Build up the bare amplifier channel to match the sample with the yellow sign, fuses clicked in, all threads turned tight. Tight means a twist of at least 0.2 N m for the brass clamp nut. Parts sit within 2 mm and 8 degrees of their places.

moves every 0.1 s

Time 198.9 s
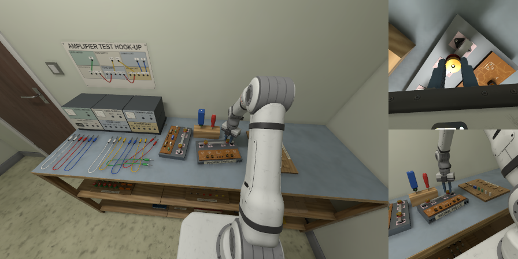C543 R552662398500600501563501422025e544542328

R499499499500559500500
R499499500500559500500
R500500500500559500500
R500500500501555500500
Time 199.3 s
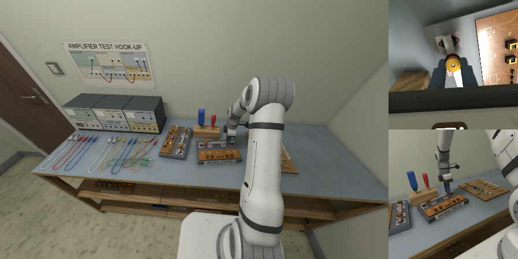C543 R552662398500600500479500402024e544542329

R500500500501534500500
R500500499500512500500
hold
hold
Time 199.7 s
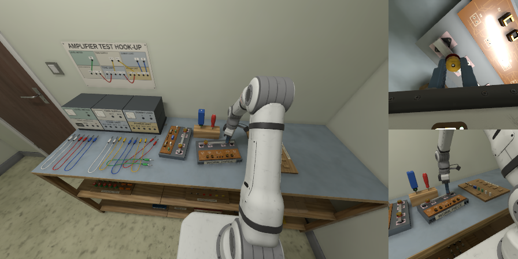C543 R552662398500600501450501413024e544542328

R500500499500500500510
hold
hold
hold
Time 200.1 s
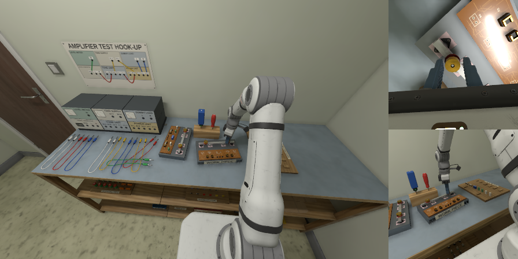C543 R552662398500600501450500413034e544542329

R500499500500496500500
R500499500500475500500
R500499500500453500500
R500500500500443500500
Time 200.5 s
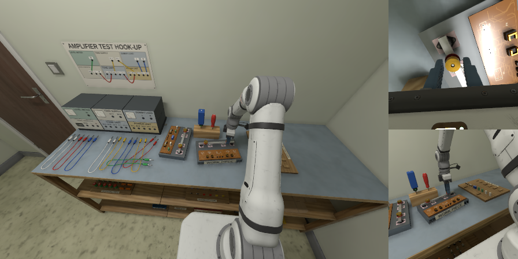C543 R552662398500600501485501401034e543542328

R500500500500441500500
R500500500500441500500
R500500500500441500500
R500500500500441500500
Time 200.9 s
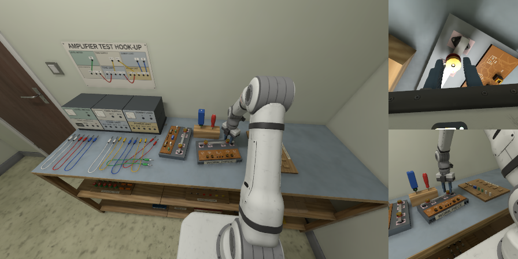C543 R552662398500600501559501419034e543542328

R500500500500441500500
R500500500500441500500
R500500500500441500500
R500499500500441499500
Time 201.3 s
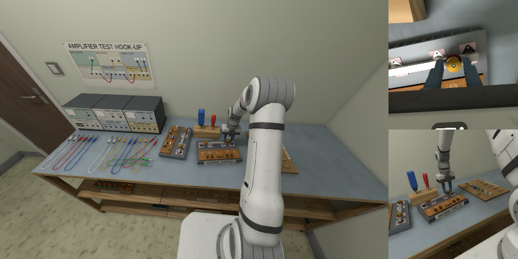C543 R552662398500600501600500495034e544542328

R500499499500441499500
R500500499499441500500
R501500500499441500500
R501500500500441500500
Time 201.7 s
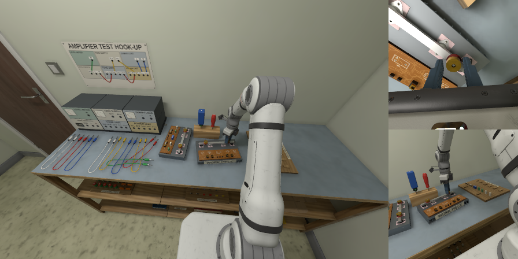C543 R552662398500600501567500575034e544542329

R500499500500441500500
R500499500500441500500
R500500500500441500500
R500500500500441500500
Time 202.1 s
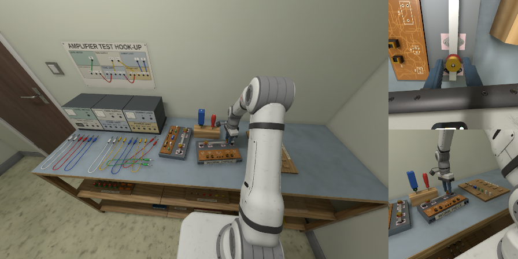C543 R552662398500600501473499596034e544542328

R500500500500441500500
R500500500500441500500
R500500500500445500500
R500500500500466500500
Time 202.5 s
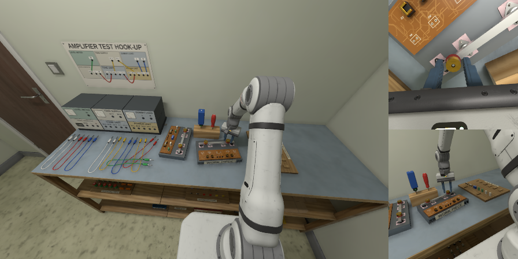C543 R552662398500600501409500541034e544542329

R500499500500488500500
hold
hold
R500500499500500500480
hold
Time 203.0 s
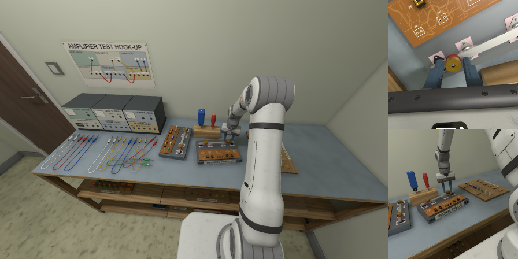C543 R552662398500600501405500531034e544542328

hold
hold
R500500500
hold
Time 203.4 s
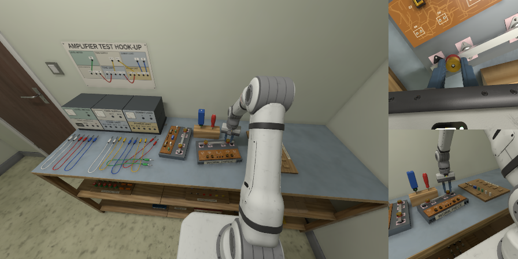C543 R552662398500600501405500531025e544542328

R500500500500504500500
R500500500501525500500
R500500500501547500500
R500500500500557500500
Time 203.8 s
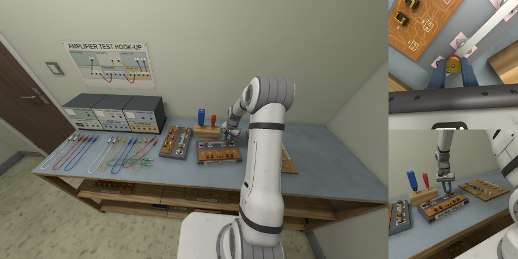C543 R552662398500600501430499571025e544541328

R500500500500559500500
R500500500500559500500
R500500500500559500500
R500500500500559500500
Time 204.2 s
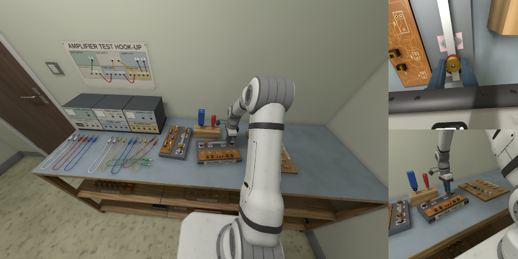C543 R552662398500600501511499599025e543542328

R500500500501559500500
R500500500501559500500
R500500500500559500500
R500500499500559501500
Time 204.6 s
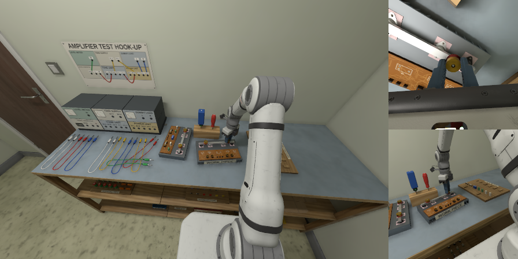C543 R552662398501600501578499563025e543542329

R500500499501559500500
R500500499500559500500
R500500499500559500500
R500500499500559500500
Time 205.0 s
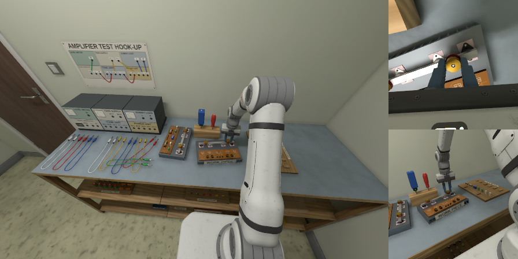C543 R552662398501600501595500468025e543542328

R500500499500559501500
R500500499500559501500
R500500500500559500500
R500500500500559500500
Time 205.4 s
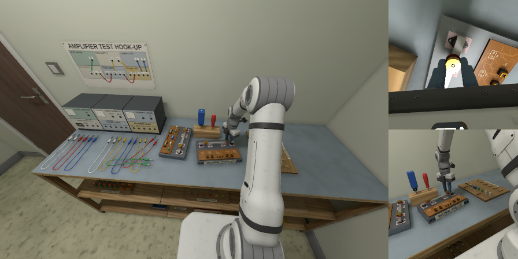C543 R552662398500600501545501411025e544542328

R500500500500559500500
R500500500500559500500
R500500500501555500500
R500500500501534500500
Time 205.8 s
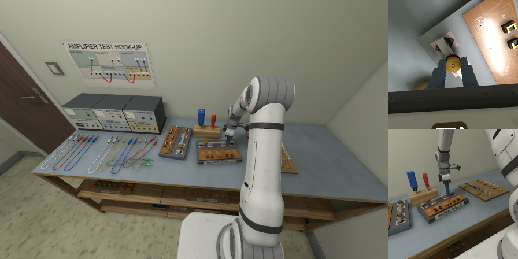C543 R552662398500600501455501411025e544542329

R500500500500512500500
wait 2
R500500500500500500510
R500500500500500500509
hold
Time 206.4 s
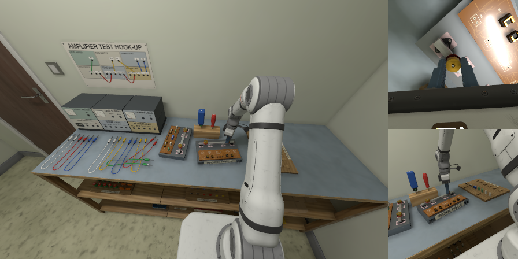C543 R552662398500600501451501413027e544542329

hold
R500499500500496500500
R500499500500475500500
R500500500500453500500
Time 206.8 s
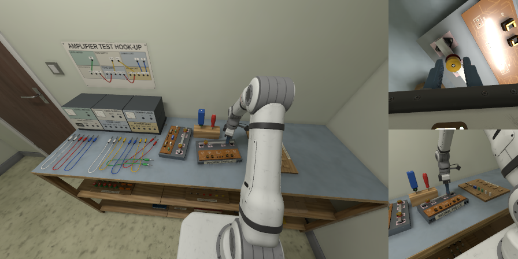C543 R552662398500600501465501406034e544542328

R500500499500443500500
R500500499500441500500
R500500500500441500500
R500500500500441500500
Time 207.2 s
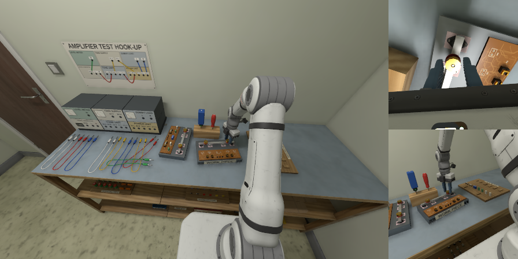C543 R552662398500600501550501413034e544542328

R500500500500441500500
R500499500500441499500
R500500500500441499500
R499500500499441500500
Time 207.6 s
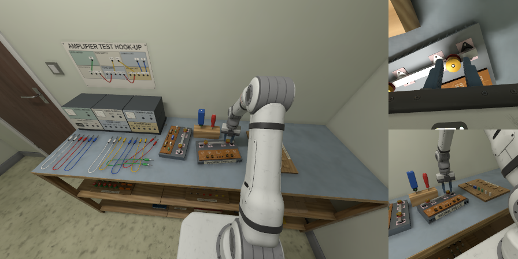C543 R552662398500600501596500474034e543542328

R500500499499441500500
R500500500500441500500
R500499500500441500500
R500499500500441500500
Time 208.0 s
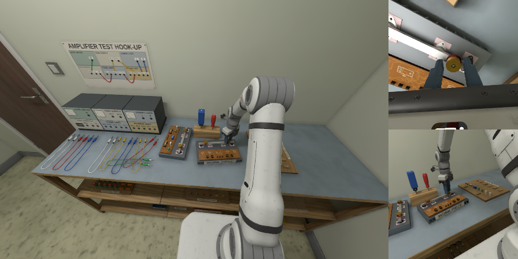C543 R552662398500600501574499567034e544542329

R500500500500441500500
R500500500500442500500
R500500500500442500500
R500500500500441500500
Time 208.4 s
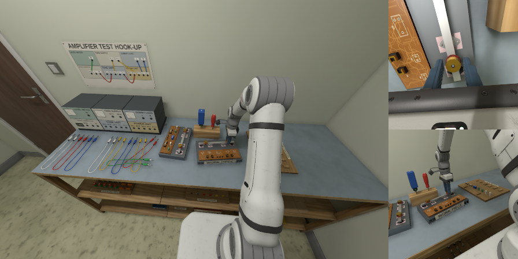C543 R552662398500600501495499600034e544542329

R500500499500441500500
R500499500500441500500
R500499500500441500500
R500500500500445500500
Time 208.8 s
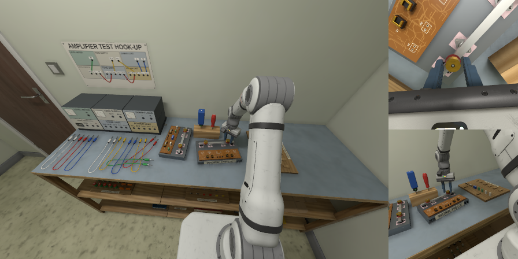C543 R552662398500600501426500567034e544542329

R500500500500466500500
R500500500501488500500
hold
R500499499500500500500
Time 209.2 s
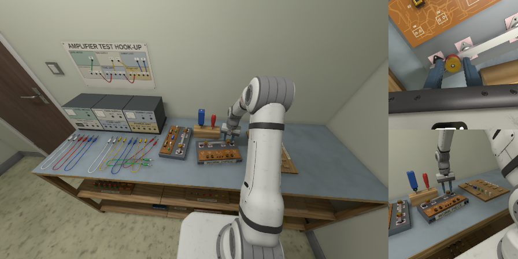C543 R552662398500600501405500531034e544542328

hold
R500500500500500500480
hold
hold
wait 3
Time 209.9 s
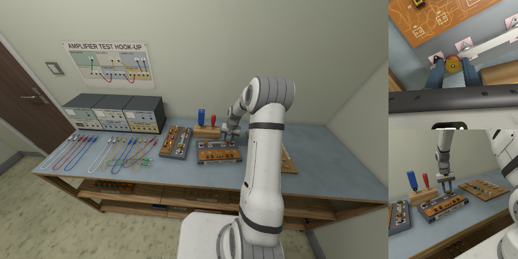C543 R552662398500600501405500531026e544542328

hold
hold
R500500500500504500500
R500500500500525500500
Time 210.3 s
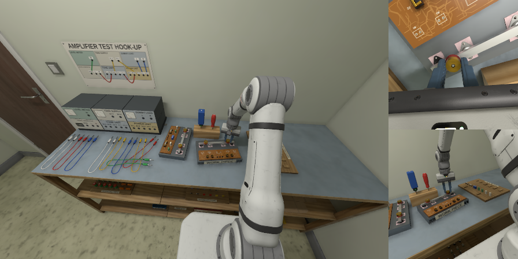C543 R552662398500600501406500533025e544542328

R500500500500547500500
R500500500500557500500
R500500500500559500500
R500500500500559500500
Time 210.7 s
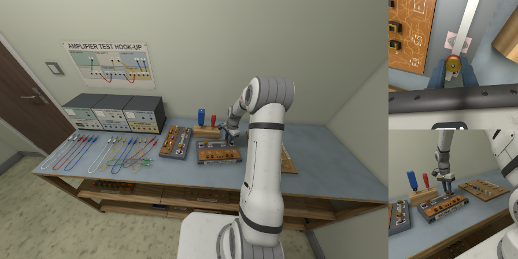C543 R552662398500600501467499595025e544542329

R500500500500559500500
R500500500501559500500
R500500500501559500500
R500500500500559500500
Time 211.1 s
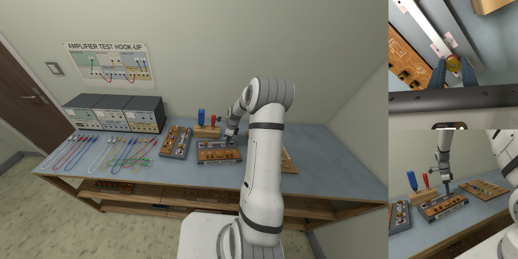C543 R552662398500600501553499585025e543542329

R500500500500559500500
R500500500500559500500
R500500500501559500500
R500500500501559500500
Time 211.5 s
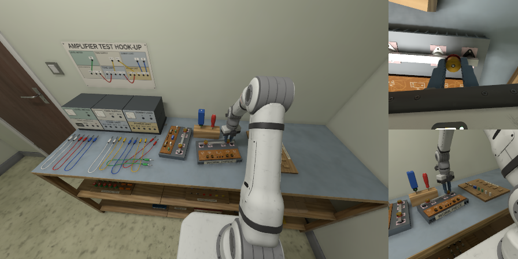C543 R552662398500600501599500512025e543542329

R500500500500559500500
R500500500500559500500
R500500500500559500500
R500500500501559500500
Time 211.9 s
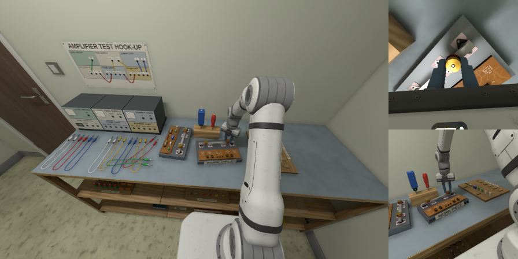C543 R552662398500600501579500439025e543542329

R500500500501559500500
R500500500501559500500
R500500500500559501500
R500500500501559501500
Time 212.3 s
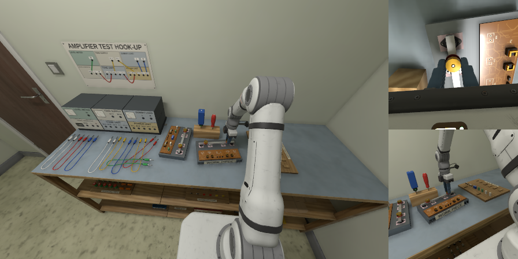C543 R552662398500600501491501400025e544542329

R500500500501555500500
R500500500500535500500
hold
hold
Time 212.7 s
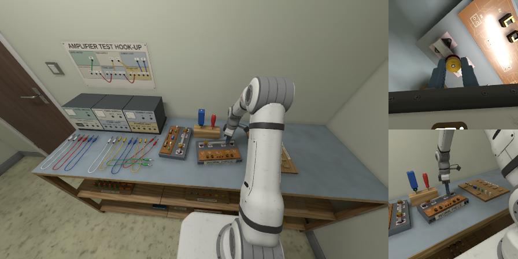C543 R552662398500600501451501413025e544542329

hold
R500500500500500500510
R500500500500500500508
hold
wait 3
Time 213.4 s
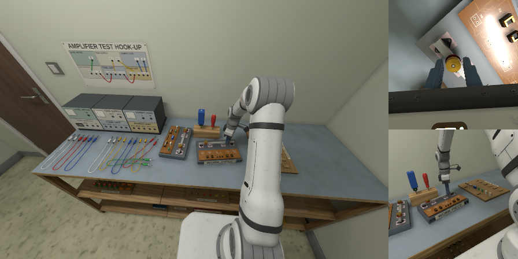C543 R552662398500600501451501413033e544542329

R500499500500487500500
R500499500500463500500
R500500500500447500500
R500500499500442500500
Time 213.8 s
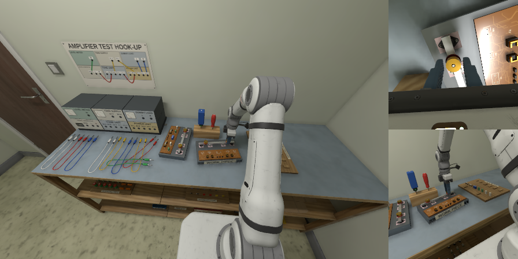C543 R552662398500600501496501400033e544542329

R500500499500441500500
R500500500500441500500
R500500500500441500500
R500500500500441500500
